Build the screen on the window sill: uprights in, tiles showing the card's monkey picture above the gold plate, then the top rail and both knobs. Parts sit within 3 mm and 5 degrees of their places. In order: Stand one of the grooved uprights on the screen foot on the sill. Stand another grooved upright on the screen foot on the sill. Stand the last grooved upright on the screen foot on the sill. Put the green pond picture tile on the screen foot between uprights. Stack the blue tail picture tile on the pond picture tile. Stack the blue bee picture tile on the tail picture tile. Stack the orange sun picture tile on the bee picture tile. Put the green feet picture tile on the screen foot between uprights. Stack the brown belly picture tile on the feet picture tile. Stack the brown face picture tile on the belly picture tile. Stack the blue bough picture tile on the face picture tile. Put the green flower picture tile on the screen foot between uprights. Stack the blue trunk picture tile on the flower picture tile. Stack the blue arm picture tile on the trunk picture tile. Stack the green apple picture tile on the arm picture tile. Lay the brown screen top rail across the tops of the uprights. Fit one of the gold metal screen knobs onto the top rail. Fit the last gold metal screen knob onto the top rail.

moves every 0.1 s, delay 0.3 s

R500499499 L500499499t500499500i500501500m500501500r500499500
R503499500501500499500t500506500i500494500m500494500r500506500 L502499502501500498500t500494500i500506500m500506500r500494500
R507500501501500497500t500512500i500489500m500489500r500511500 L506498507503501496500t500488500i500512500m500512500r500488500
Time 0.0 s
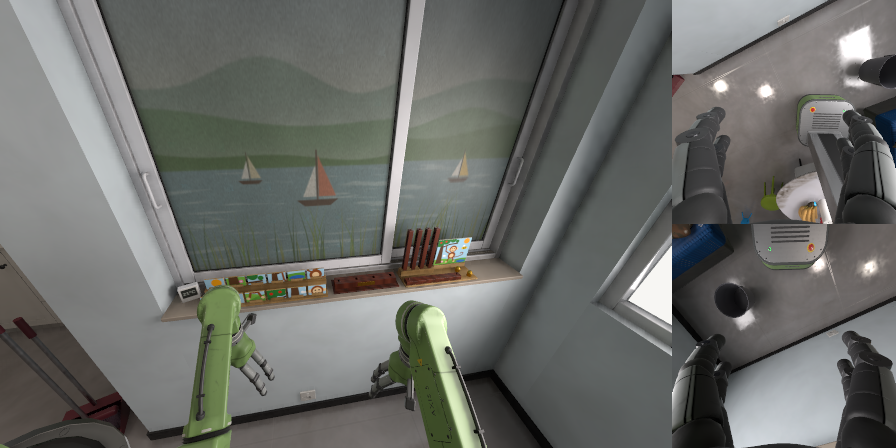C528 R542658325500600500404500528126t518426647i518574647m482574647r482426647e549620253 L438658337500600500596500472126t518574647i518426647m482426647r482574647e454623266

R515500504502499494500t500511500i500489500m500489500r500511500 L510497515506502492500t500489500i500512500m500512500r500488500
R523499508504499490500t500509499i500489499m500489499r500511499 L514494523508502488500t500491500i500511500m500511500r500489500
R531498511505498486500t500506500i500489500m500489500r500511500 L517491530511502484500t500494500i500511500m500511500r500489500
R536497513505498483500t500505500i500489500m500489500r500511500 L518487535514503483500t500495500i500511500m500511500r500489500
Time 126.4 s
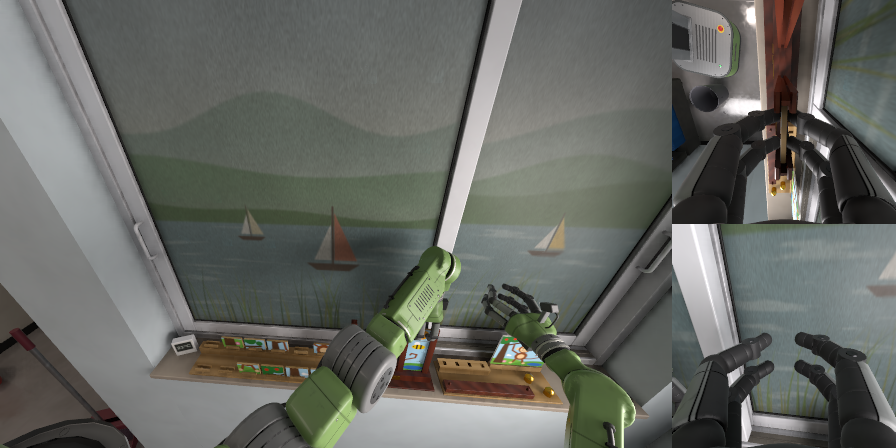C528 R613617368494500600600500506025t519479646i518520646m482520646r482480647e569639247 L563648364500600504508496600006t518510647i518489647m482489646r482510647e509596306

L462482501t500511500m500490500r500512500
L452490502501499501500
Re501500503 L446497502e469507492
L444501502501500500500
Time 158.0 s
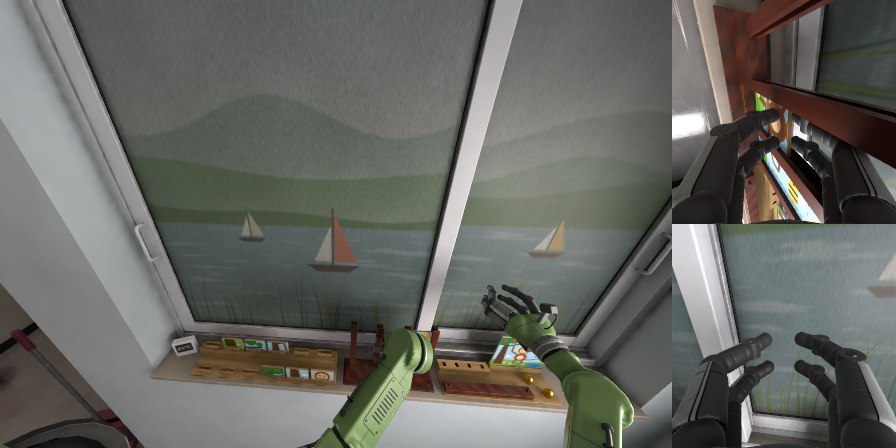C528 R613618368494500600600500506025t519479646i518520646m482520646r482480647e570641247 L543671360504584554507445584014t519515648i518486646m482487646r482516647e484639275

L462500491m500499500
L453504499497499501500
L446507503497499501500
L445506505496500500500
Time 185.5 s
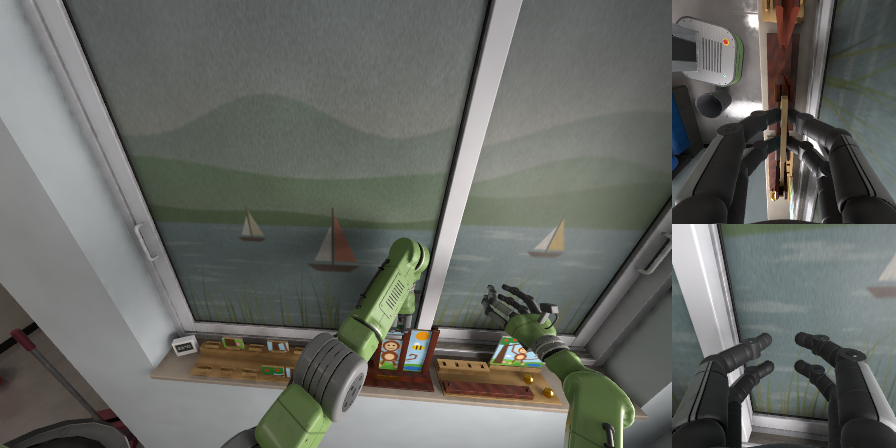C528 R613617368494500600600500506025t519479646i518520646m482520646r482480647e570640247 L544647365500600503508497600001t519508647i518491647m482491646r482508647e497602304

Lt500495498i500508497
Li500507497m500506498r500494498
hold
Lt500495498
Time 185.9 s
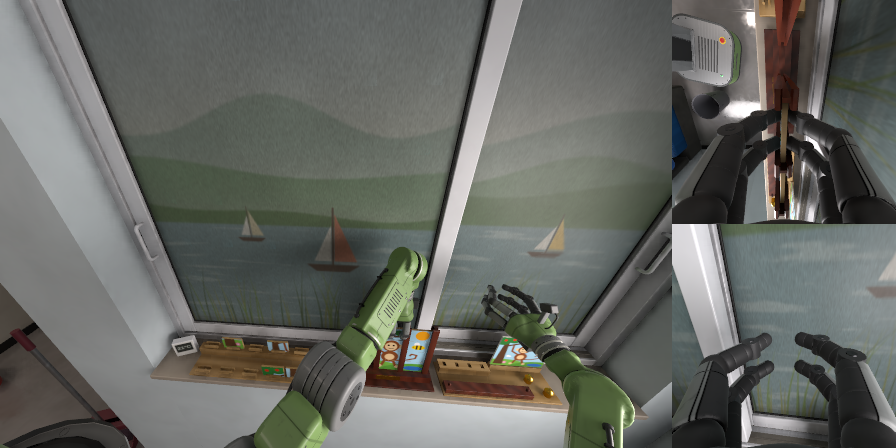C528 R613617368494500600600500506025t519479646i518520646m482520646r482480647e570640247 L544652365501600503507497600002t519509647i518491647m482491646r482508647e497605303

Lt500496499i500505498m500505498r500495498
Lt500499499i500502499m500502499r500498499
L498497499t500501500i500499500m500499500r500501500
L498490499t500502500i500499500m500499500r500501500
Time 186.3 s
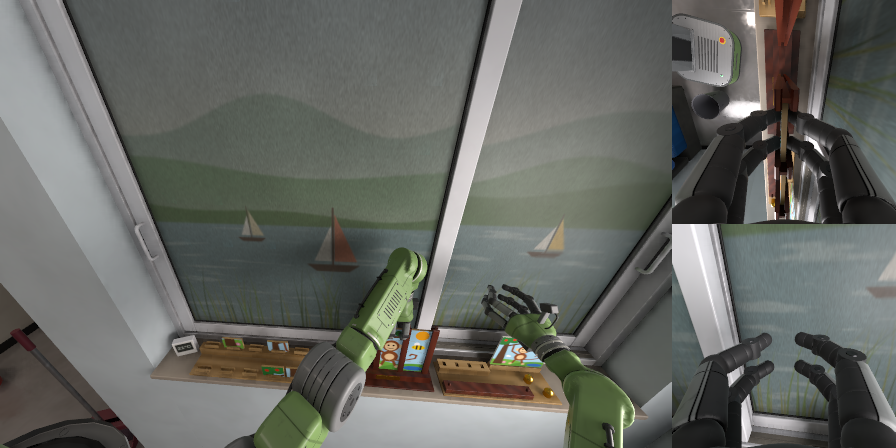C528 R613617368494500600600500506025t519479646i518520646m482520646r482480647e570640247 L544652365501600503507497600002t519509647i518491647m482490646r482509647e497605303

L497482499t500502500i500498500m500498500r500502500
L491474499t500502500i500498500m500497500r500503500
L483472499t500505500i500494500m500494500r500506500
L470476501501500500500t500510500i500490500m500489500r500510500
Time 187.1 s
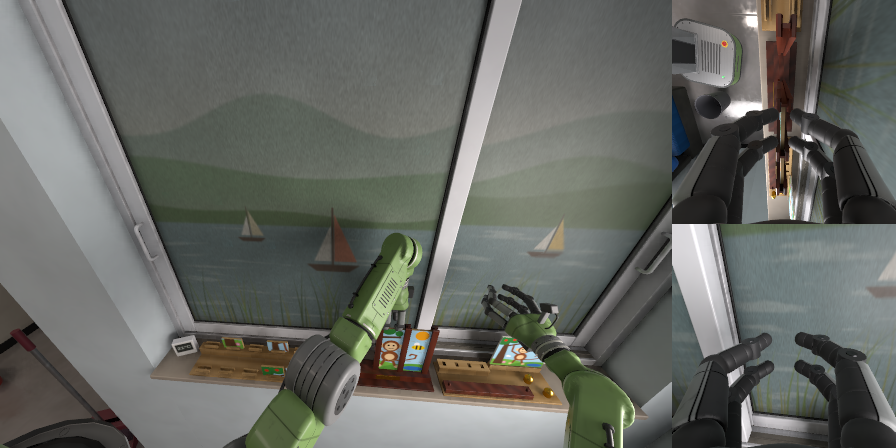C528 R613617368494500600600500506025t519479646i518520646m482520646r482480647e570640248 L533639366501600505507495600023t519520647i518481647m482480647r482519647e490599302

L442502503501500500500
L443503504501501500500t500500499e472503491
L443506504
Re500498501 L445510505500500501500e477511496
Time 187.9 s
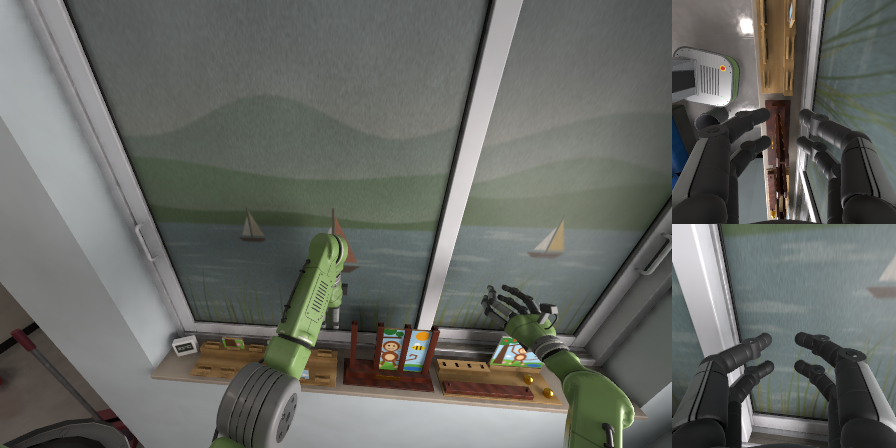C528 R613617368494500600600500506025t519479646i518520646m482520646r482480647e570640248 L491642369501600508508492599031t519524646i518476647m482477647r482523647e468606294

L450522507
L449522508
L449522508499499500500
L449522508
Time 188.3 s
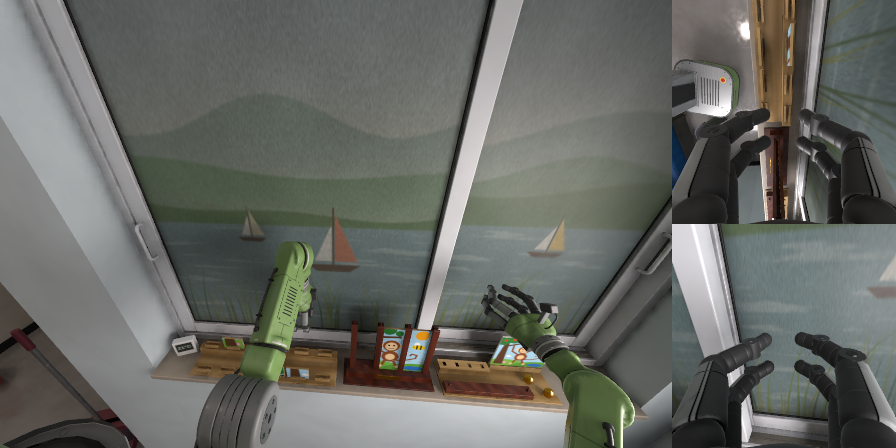C528 R613617368494500600600500506025t519479646i518520646m482520646r482480647e570640248 L469651373501600507508493599031t519524646i518476647m482477647r482523647e460611295

L449522507
L450522507500500501500
L450521508
L450521508500500501500
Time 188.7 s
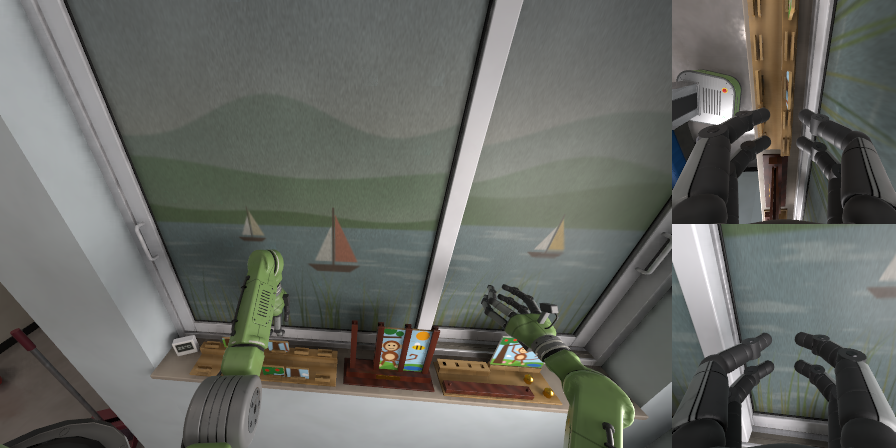C528 R613617368494500600600500506025t519479646i518520646m482520646r482480647e570640247 L448660376501600505507495600031t519524646i518476647m482477647r482524647e452615298

L451521507
L454521507500500501500
L458520506
L465518505500500501500
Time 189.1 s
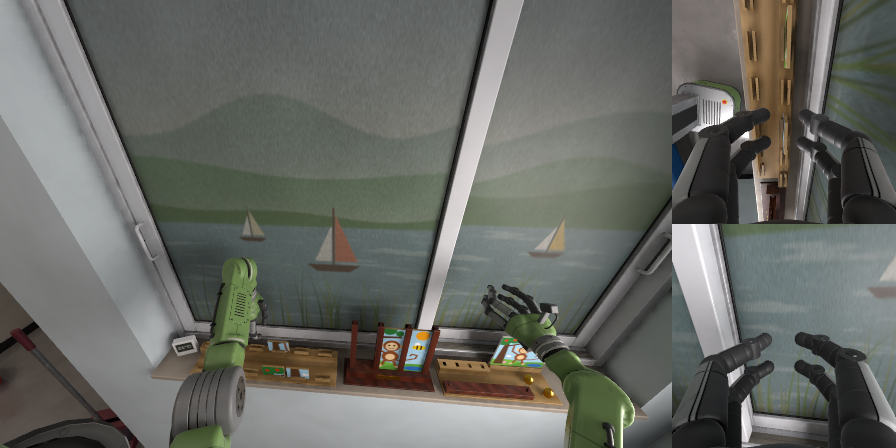C528 R613617368494500600600500506025t519479646i518520646m482520646r482480647e570640247 L427670380501600504507496600031t519524646i518476647m482477647r482524647e443616303

L473514504
L483509502
L491505500
L497502499
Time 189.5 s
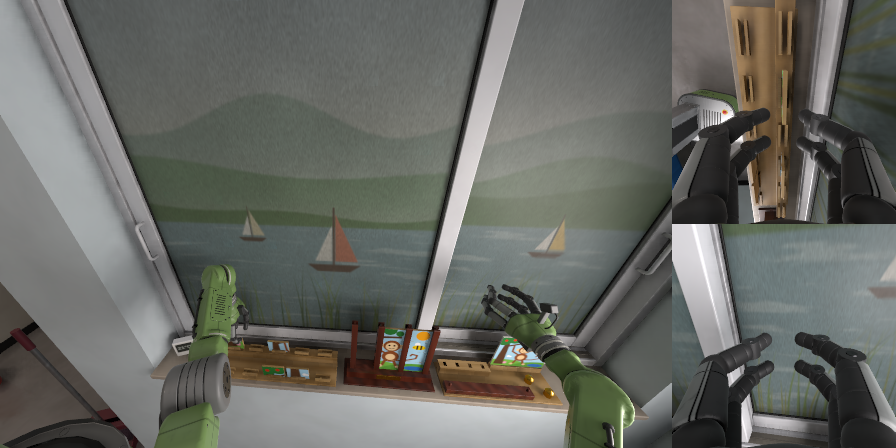C528 R613617368494500600600500506025t519479646i518520646m482520646r482480647e571640247 L410678382501600503507497600031t519524646i518476647m482477647r482524647e436616308

L499499499
hold
hold
hold
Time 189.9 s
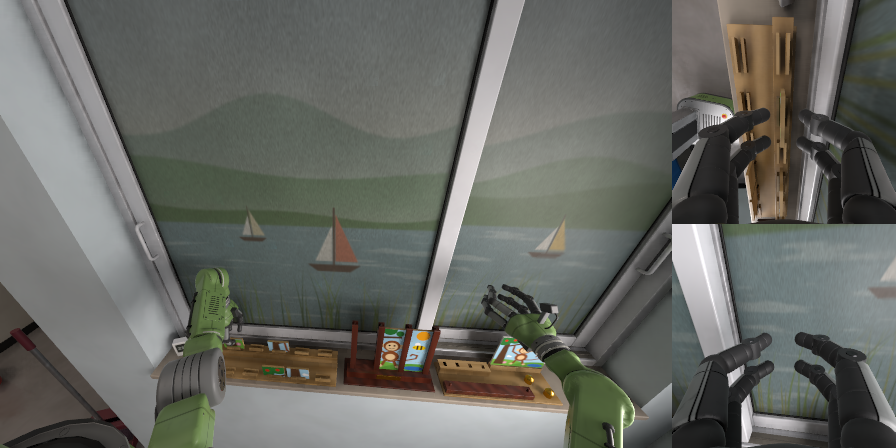C528 R613617368494500600600500506025t519479646i518520646m482520646r482480647e571640247 L406681383500600503507497600031t519524646i518476647m482477647r482524647e434616309

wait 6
L502499498
L503499498
hold
L501498499
hold
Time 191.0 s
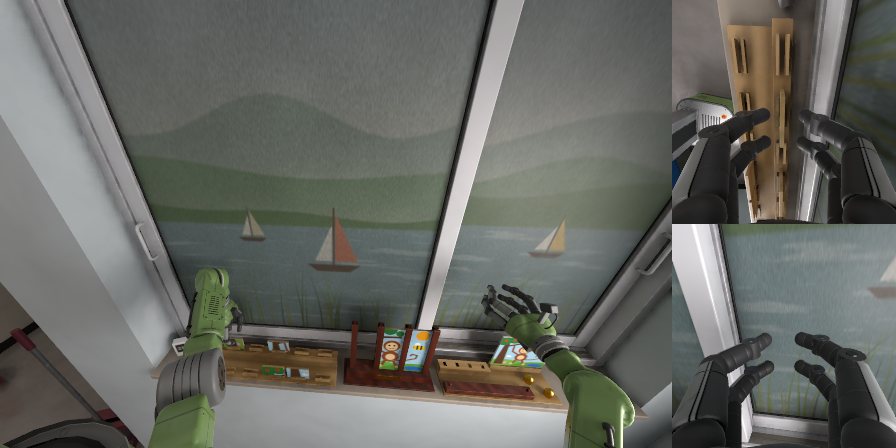C528 R613617368494500600600500506025t519479646i518520646m482520646r482480647e571640247 L406681383500600504507496600031t519524646i518476647m482477647r482524647e435616308

Lt500499500i500502500m500502500r500497499
L500502499t500496500i500505500m500505500r500494499
L500505498m500505500r500494500
L500510498t500496500i500505500m500505500
L500515498t500496500i500505500m500505500r500496500
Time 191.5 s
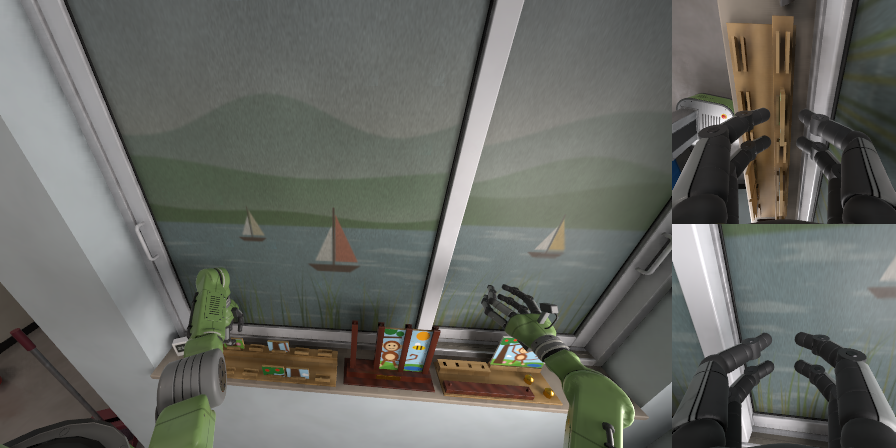C528 R613617368494500600600500506025t519479646i518520646m482520646r482480647e571640247 L407681383500600504507496600030t519523646i518477647m482478647r482522647e435616308

L500514498500500499500t500496500i500505500m500505500r500495500
L501510499t500496500i500505500m500505500r500495500
Lt500496500i500505500m500505500r500495500
L501501498t500496500i500505500m500505500r500495500
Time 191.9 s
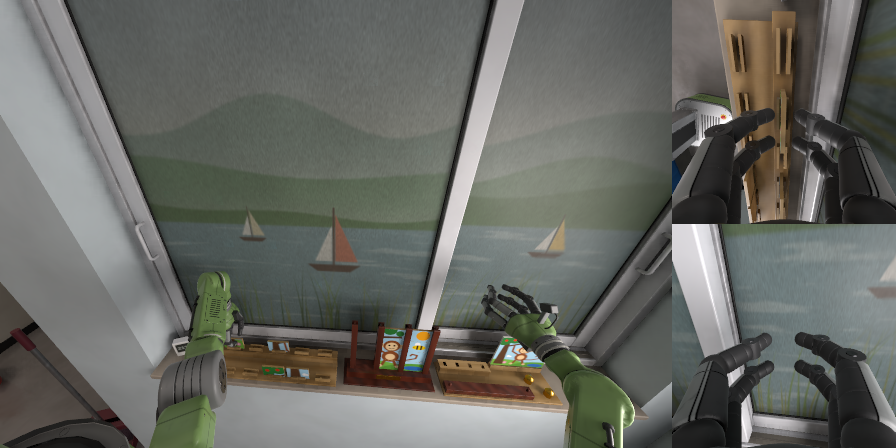C528 R613617368494500600600500506025t519479646i518520646m482520646r482480647e571640247 L407686383500600503507497600019t519518646i518483647m482484647r482517647e434618309

L500499498t500496500i500505500m500505500r500495500
Lt500496500i500505500m500505500r500495500
Lt500496501i500505500m500506500r500499500
Lt500496500i500500499m500500499
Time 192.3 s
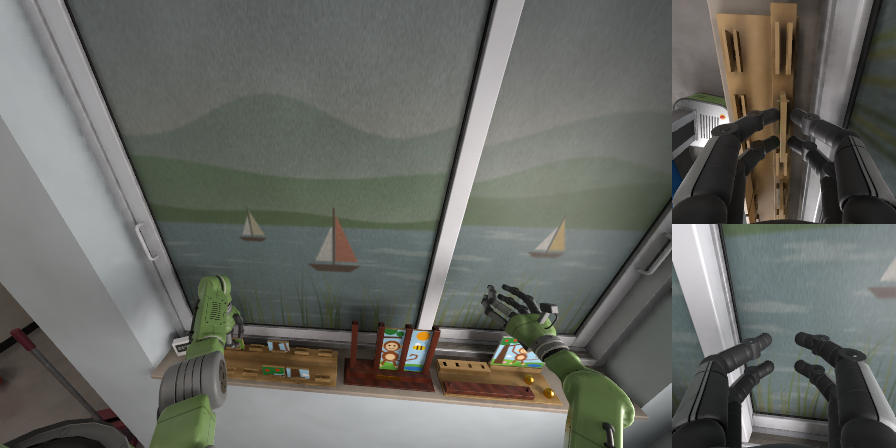C528 R613617368494500600600500506025t519479646i518520646m482520646r482480647e571640247 L407688383501600503507497600008t519513646i518489647m482489647r482511647e434619309

Lt500495497i500510495m500510495r500489495
Lt500487493i500522489m500522488r500476488
L501495499t500480488i500532480m500532480r500467480
L501489499i500531481m500532480
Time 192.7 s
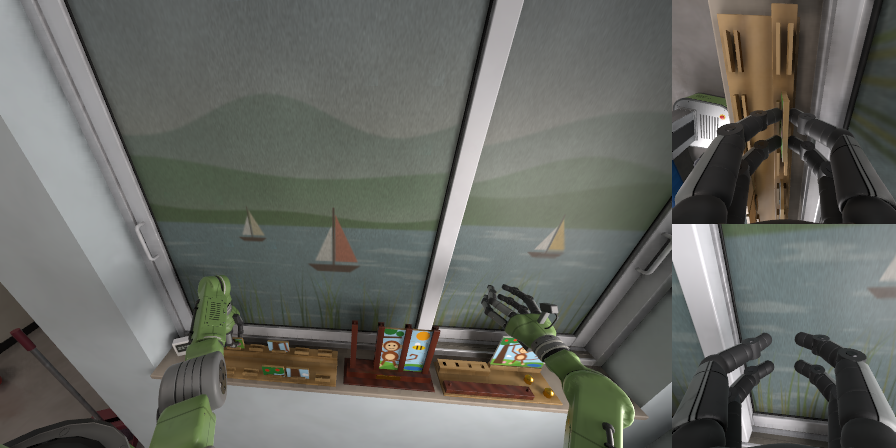C528 R613617368494500600600500506025t519479646i518520646m482520646r482480647e570640247 L407688383501600504507496600004t519510647i518490647m482491647r482511647e434619309

L500480499m500531481
L500471498i500530482e500486501
Re501503502 L504464498e502482499
L509461497
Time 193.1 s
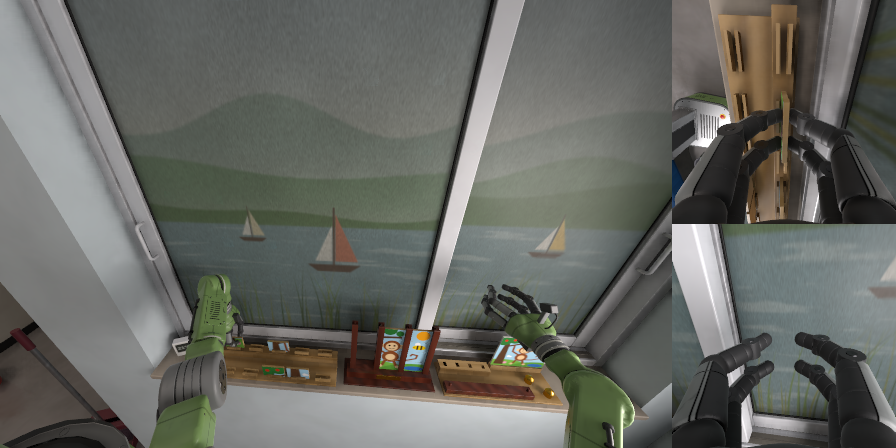C528 R613617368494500600600500506025t519479646i518520646m482520646r482480647e571640247 L407685383501600503507497600000t519509646i518493646m482493646r482508646e434617308

L520464494500500500500
L530467492501500500500
L540473489
L546476487501500500500
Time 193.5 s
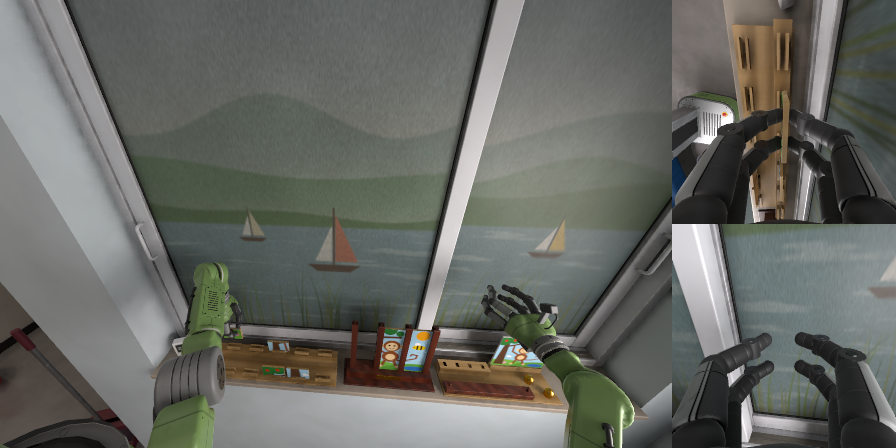C528 R613617368494500600600500506025t519479646i518520646m482520646r482480647e571640248 L409671382501600504507496600000t519509646i518493646m482493646r482508646e437611307

L550479486
L552480486501500499500
L552480487
L551480487501500499500
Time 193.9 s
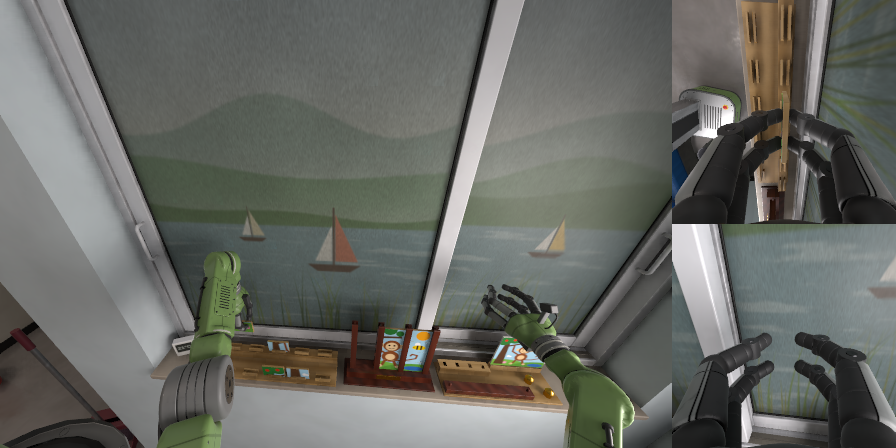C528 R613617368494500600600500506025t519479646i518520646m482520646r482480647e571640248 L428659378500600506507494600000t519509646i518493646m482493646r482508646e445612300

L551480487
Re501499501 L551481486501500500500e519499492
L551480486e519500493
Re501499501 L551480487501500499500e518500496
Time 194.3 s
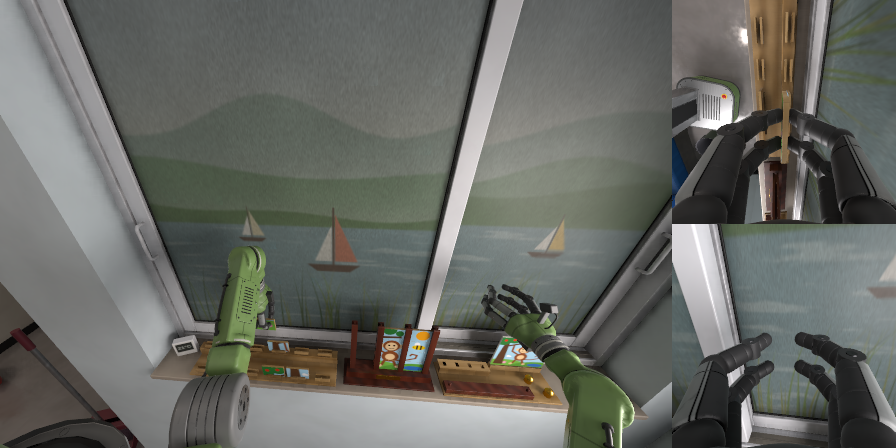C528 R613617368494500600600500506025t519479646i518520646m482520646r482480647e570640248 L447652374501600509507491599000t519509646i518493646m482493646r482508646e454611294

L550479487501500499500e518496497
L550481487501501499500e518494498
L549482488e518494500
L547485490500500498500e518494504
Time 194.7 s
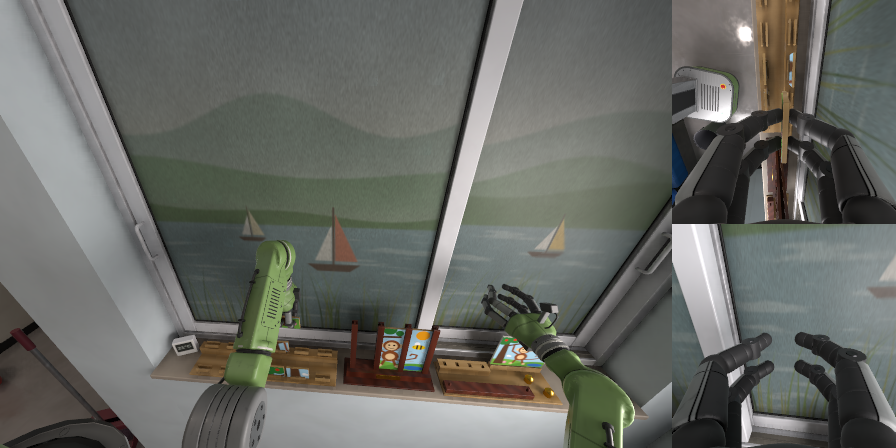C528 R613617368494500600600500506025t519479646i518520646m482520646r482480647e570640248 L471642368500599511507489599000t519509646i518493646m482493646r482508646e461610291

L545489492499500498500
L543492495497500497500
L541495497497500497500
L541496497497500496500
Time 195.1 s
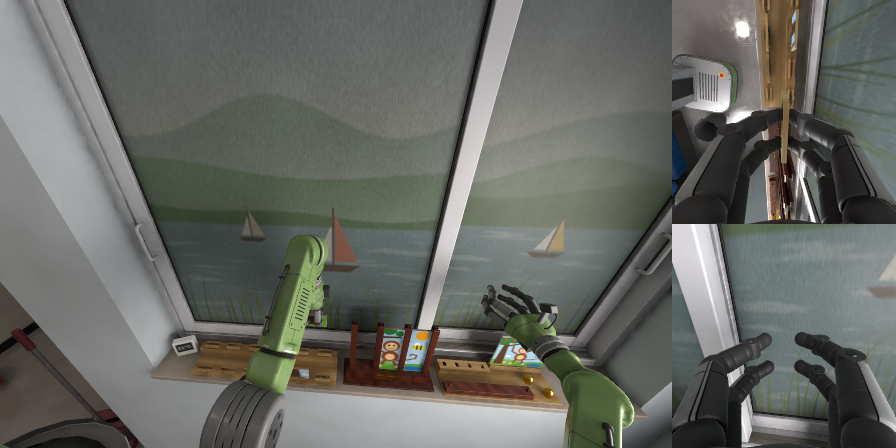C528 R613617368495500600600500505025t519479646i518520646m482520646r482480647e570640248 L489636365502599512507488599000t519509646i518493646m482493646r482508646e469608291

L540498497497501496500e516491510
L539497497496501496500e516487510
L535497498497500496500e515488509
L530498498498500497500e513491508
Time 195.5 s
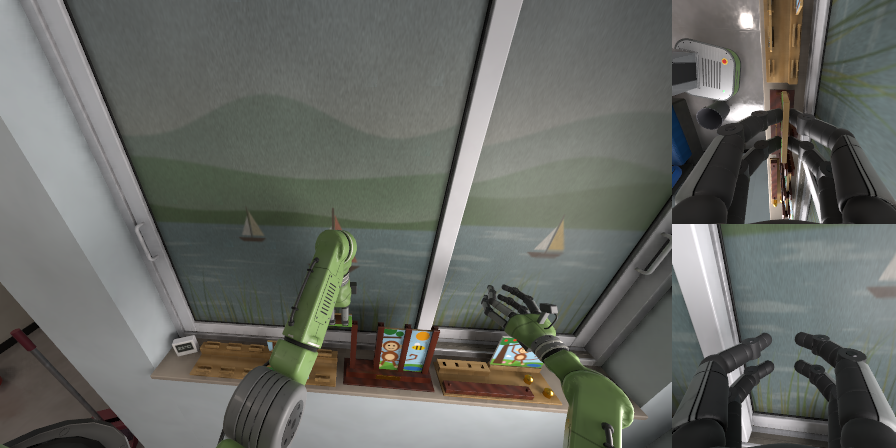C528 R613617368495500600600500505025t519479646i518520646m482520646r482480647e570640247 L507635363505600507507493599000t519509646i518493646m482493646r482508646e476604295

L521498498499500498500e510494506
L513498498499500498500e506496504
L506499499e503498503
hold
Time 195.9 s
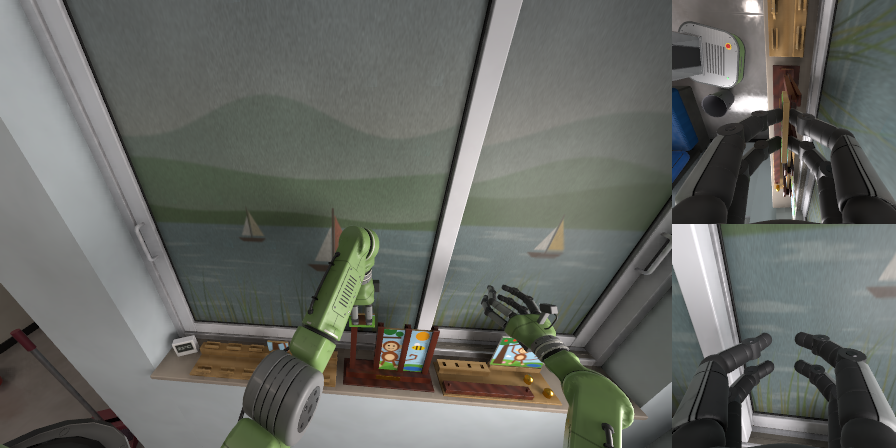C528 R613618368495500600600500505025t519479646i518520646m482520646r482480647e570640247 L522634363509600502508497600000t519509646i518493646m482493646r482508646e482600298

hold
hold
hold
hold
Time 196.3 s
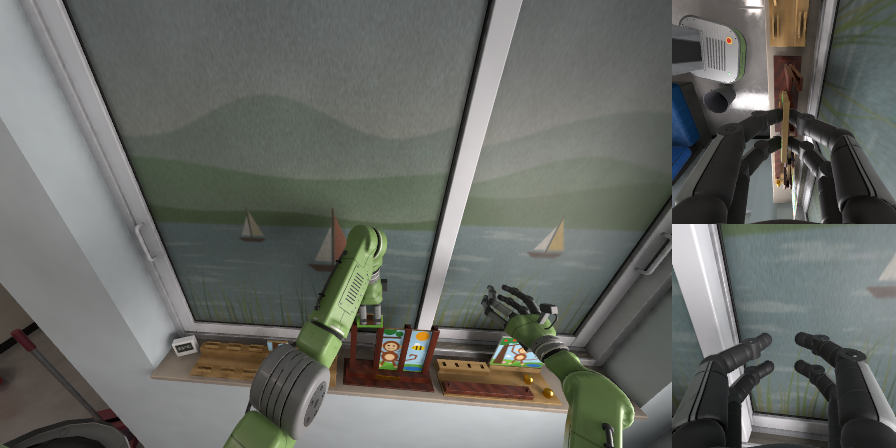C528 R613617368494500600600500506025t519479646i518520646m482520646r482480647e570640247 L524634363510599501507498600000t519509646i518493646m482493646r482508646e482599298

Lt500480488i500529483m500530482r500468480
hold
hold
hold
hold
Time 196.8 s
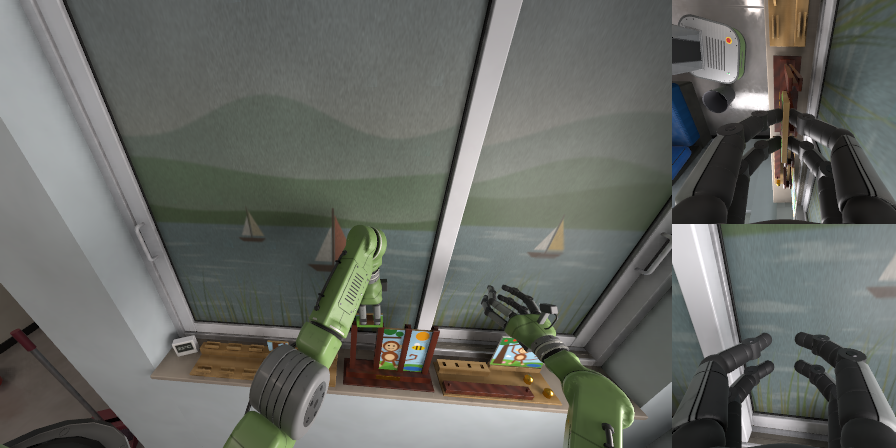C528 R613617368494500600600500506025t519479646i518520646m482520646r482480647e570640247 L524634363511599502507498600000t519508645i518493646m482493646r482508646e482599298

L497499499
hold
hold
hold
L499500499
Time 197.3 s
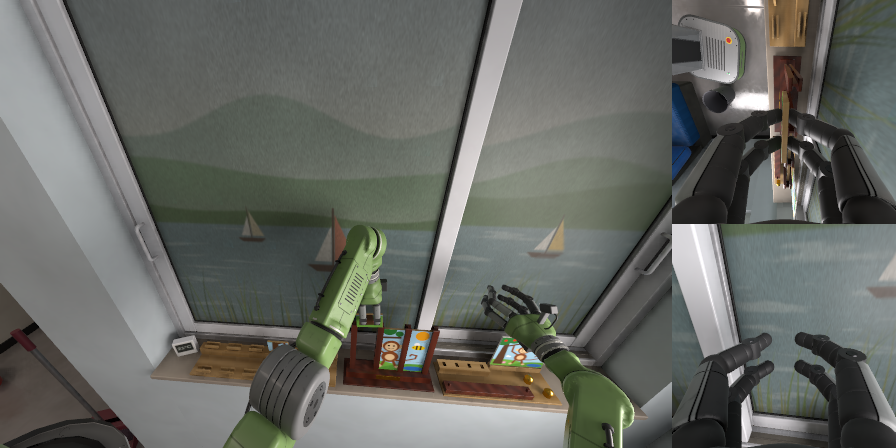C528 R613617368494500600600500506025t519479646i518520646m482520646r482480647e570640247 L524634363511599501507498600000t519508645i518493646m482493646r482508646e482599298

L499500501
L499500503
L499499504500499499500
L499500504
L499500504
